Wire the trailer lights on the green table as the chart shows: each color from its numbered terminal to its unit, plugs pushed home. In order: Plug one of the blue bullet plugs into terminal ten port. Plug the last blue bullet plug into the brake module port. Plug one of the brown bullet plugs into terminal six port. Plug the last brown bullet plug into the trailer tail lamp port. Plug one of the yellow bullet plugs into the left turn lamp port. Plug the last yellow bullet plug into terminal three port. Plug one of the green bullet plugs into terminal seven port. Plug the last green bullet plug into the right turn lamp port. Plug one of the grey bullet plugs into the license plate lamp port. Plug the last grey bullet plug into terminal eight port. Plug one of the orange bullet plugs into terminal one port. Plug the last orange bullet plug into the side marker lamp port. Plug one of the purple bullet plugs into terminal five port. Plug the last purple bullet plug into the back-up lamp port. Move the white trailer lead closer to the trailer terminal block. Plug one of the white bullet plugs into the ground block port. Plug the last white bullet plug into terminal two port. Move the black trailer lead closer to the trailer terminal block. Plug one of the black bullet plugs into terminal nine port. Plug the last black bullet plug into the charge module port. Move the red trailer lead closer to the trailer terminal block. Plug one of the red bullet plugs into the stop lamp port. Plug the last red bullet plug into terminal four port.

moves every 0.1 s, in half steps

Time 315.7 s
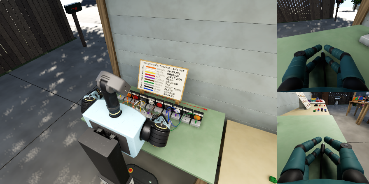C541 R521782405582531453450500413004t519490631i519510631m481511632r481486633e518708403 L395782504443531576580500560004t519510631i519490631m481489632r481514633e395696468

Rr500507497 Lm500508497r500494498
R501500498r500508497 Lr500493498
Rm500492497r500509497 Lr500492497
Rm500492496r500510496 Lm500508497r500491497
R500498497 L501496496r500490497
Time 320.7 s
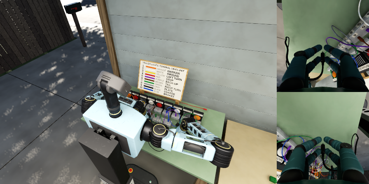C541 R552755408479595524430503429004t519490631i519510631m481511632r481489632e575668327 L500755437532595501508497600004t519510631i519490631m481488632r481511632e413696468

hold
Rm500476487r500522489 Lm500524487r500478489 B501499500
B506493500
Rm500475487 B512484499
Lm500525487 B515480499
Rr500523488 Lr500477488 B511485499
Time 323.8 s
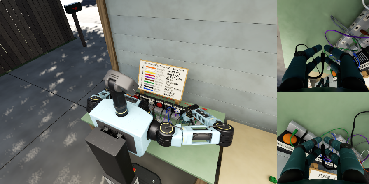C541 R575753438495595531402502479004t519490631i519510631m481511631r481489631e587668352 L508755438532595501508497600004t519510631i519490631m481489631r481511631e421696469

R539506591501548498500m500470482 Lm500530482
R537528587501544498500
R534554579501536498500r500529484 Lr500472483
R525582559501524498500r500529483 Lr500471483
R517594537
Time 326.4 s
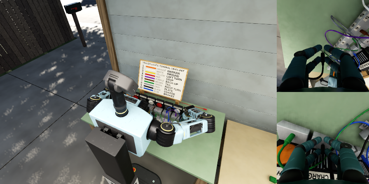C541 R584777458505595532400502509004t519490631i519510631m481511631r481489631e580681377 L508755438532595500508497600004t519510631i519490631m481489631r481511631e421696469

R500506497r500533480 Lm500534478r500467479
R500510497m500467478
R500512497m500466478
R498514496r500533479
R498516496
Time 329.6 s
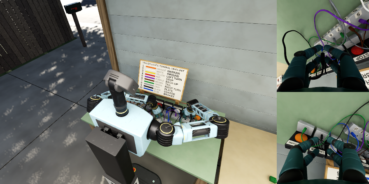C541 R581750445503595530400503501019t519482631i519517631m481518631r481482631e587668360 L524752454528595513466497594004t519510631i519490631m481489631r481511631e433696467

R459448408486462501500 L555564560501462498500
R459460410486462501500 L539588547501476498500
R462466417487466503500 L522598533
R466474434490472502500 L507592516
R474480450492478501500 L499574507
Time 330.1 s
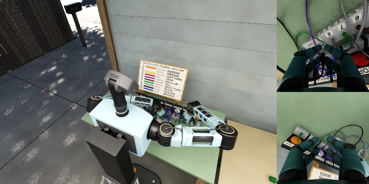C541 R574742429496597523403501477019t519482631i519517631m481518631r481482631e587665345 L531769462526595517454497589004t519510631i519490631m481489631r481511631e442701461

R482488468 L496550502
L497530500
L498514499501500498500
R498500499499498502500 L498506499
hold
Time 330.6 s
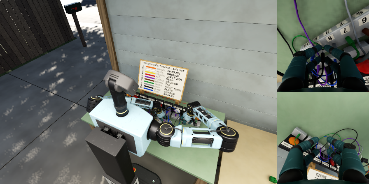C541 R572742426495598521404500473019t519482631i519517631m481518631r481482631e587665342 L531775462527595517454497589004t519510631i519490631m481489631r481511631e442704459

hold
R496498499
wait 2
L496502499
L496504499
L496506499e504496501
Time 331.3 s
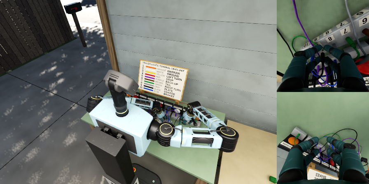C541 R572742426494598520404500473019t519482631i519517631m481518631r481482631e587665342 L531775462527595517454497589004t519510631i519490631m481489631r481511631e442704458

L496506499
L496508499
L498510499
L498512499
L498512499
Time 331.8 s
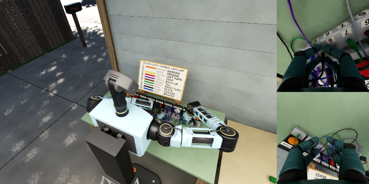C541 R572741426494598520404500473019t519482631i519517631m481518631r481482631e587665342 L531777462527595518454497589004t519510631i519490631m481489631r481511631e443704458

hold
hold
hold
L497506500498500506500
L496506499495500509500
L496506499494500511500
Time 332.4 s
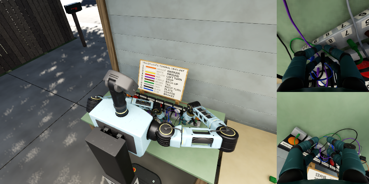C541 R572741426494598520404500473019t519482631i519517631m481518631r481482631e587665342 L531778462525595517454496589004t519510631i519490631m481489631r481511631e444704458

L496506499493500512500
L496508502494500513500
L494510501493500515500
L494512501
L494514501
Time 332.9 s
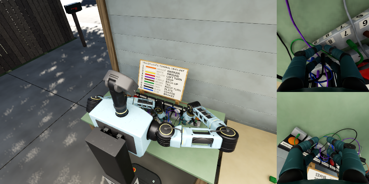C541 R572741426494598521404500473019t519482631i519517631m481518631r481482631e587665342 L531778462518597513454496589004t519510631i519490631m481489631r481511631e447703456

L494516501
hold
hold
hold
Lr500464476
hold
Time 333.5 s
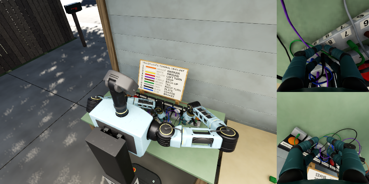C541 R572741426494598521404500473019t519482631i519517631m481518631r481482631e587665342 L531779462518598513454497589004t519510631i519490631m481489631r481511631e448703456

hold
L494502498t500495500i500505500m500515493r500485493
L494498498m500505498r500495498
L494496498t500495500i500506500m500502499r500498499
Lt500506500i500493500m500498500r500502500
Lt500511499i500489499m500495499r500506499
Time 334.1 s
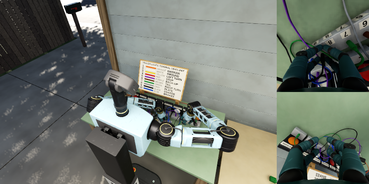C541 R572742426494598520404500473019t519482631i519517631m481518631r481482631e587665342 L531779462517598513454496589002t519509632i519491632m481486632r481513632e448703456

L496498499499500502500i500490499m500494499r500506499
hold
Lm500496499r500502500
Lm500497500
R498498499 L496494499r500499500
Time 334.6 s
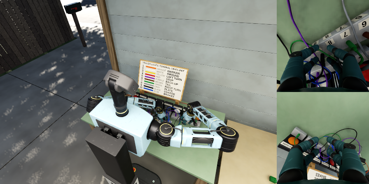C541 R572742426494598520404500473019t519482631i519517631m481518631r481482631e587665342 L531779462516598512454497589019t519518631i519483631m481481630r481518631e448703456

R498490496498498499500 L491474495
R501480493498494499500 L485446493m500499500
R503470490497490497500 L480412489m500500501
R506462487497488497500 L474388487m500501500
R507456485495486496500 L471372484500502500500m500502500
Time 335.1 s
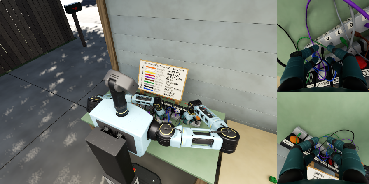C541 R573737424494598519405501468019t519482631i519517631m481518631r481482631e587665340 L528764461517598512454497589019t519518631i519483631m481481631r481517631e444699461

R505456484495486496500 L465372482498508499500m500502500
R505454484495486496500 L457382480497520500500
R507456485495486496500 L443398482496532499500
R504456485495486496500 L421414493496536502500
R506456487495486496500 L400426506495534503500
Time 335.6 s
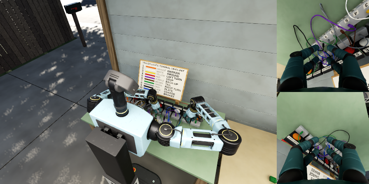C541 R575728421495599515409502458019t519482631i519517631m481518631r481482631e586663337 L517742458519598508470498595019t519518631i519483631m481482631r481517631e433692469

R504454485495486496500 L384436519498528506500
R507454485494486498500 L376440526497524507500
R507454485496486499500 L375444527498522509500
R507456485494486498500 L375446530498522509500e389456510
R507456485495486496500 L375448530501522508500
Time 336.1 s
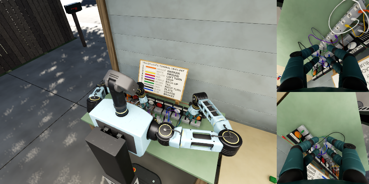C541 R577719418495599512414502449019t519482631i519517631m481518631r481482631e586662335 L493730463517599504486498599019t519518631i519483631m481482631r481517631e411686474

R507456485495486496500 L374448532499520507500
R505456484495486496500e497486497 L374448532498520509500
R505454484497486497500 L374448534498520509500
R507454485495486496500 L374450534500520510500
R507456485494484498500 L374450534500520510500
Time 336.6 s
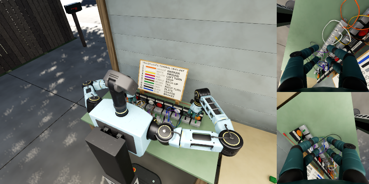C541 R579709415497600509419502441019t519482631i519517631m481518631r481482631e585660334 L467720470512599502501498600019t519518631i519483631m481482631r481517631e387676470

R507456485494484498500 L375450533500518510500
R506456487495486496500 L375450533500518510500
R507456485495486496500 L375450533501518508500
R507456485495486496500 L374448532499520507500
R507454485495486496500 L374448532499520507500
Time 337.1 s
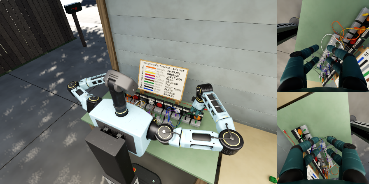C541 R581700412498600505426502432019t519482631i519517631m481518631r481482631e585659334 L442710477508600501514498599019t519518631i519483631m481482631r481517631e367667457

R507454485495486496500 L374448532499520507500
R507456485495486496500 L375448533501520508500
R507456485496486499500 L377450531501518508500
R507460485496486499500 L384452529501518508500
R507462485496488499500 L393456527501516508500
